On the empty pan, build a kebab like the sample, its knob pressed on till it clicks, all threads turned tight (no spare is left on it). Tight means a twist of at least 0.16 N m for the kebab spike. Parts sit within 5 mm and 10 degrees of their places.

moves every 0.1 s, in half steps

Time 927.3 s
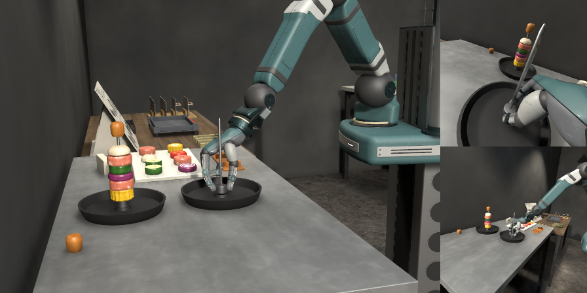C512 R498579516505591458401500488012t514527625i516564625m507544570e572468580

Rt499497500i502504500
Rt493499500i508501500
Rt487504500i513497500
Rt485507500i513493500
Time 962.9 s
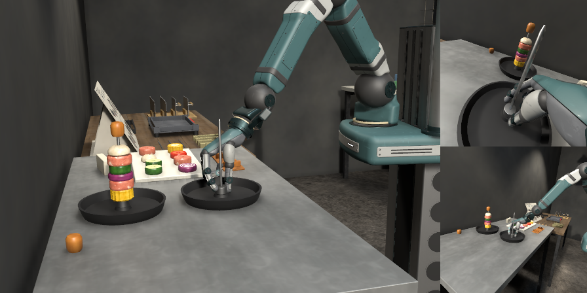C512 R498579515505591458401500488007t499531625i531560625m507544570e572468580

Rt510513499i493488497
Rt511509499i495491497
Ri495492497
Rt511507499
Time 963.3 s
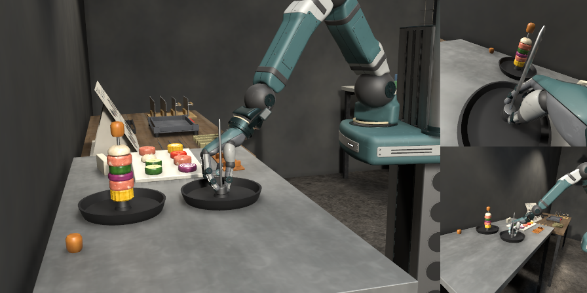C512 R498579516505591458401500488003t502533625i528558625m507544570e572468580

Rt512508498i494492496
Ri494492496
Rt512509497i493492496
Rt512511497i494491497
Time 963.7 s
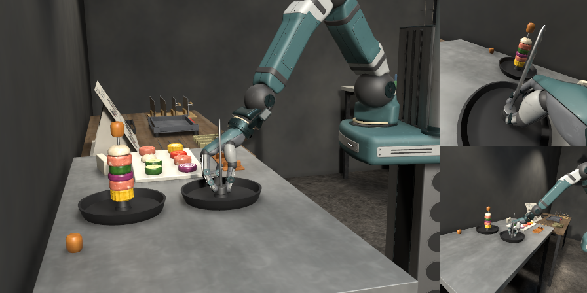C512 R498579515505591458401500488008t507530625i522561625m507544570e572468580

Rt511512497i495490497
Rt509512497
Rt505510497i499491497
Rt503503499i499498499
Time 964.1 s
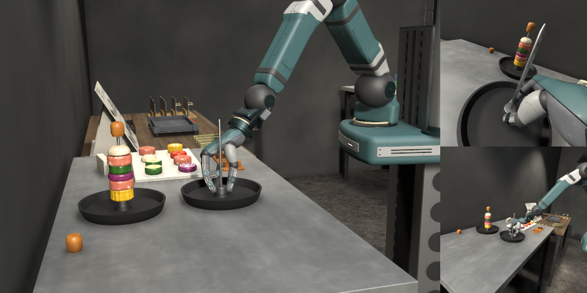C512 R498580515505591458401500488010t513529625i516562625m507544570e572469580

Rt502496500i499505500
Rt502496500i499506500
hold
R500500500i500502500
